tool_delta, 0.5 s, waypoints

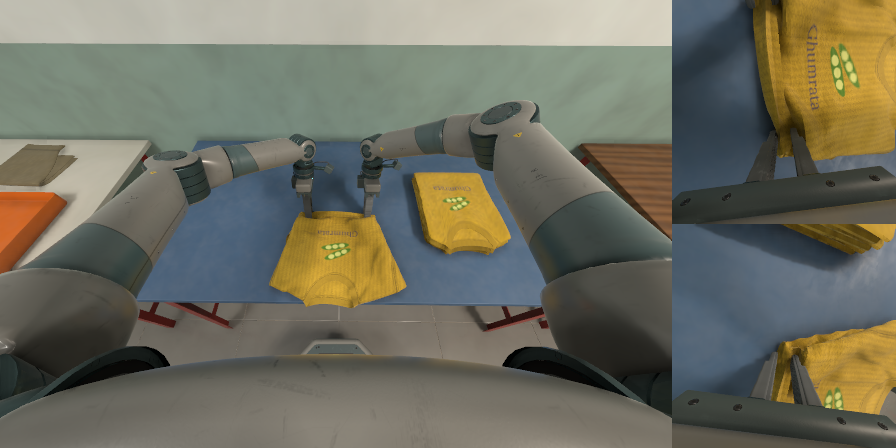R 118 690 507, 0 97 -26, 0 -26 -97, 24. L -102 690 506, 1 97 -26, 0 -26 -97, 24. Base. Head 0 56. Camera 716, 0 83 55, 100 0 0

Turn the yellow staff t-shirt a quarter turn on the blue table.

R500499484500500500503 L500499484500499499503 B500500500 E501500
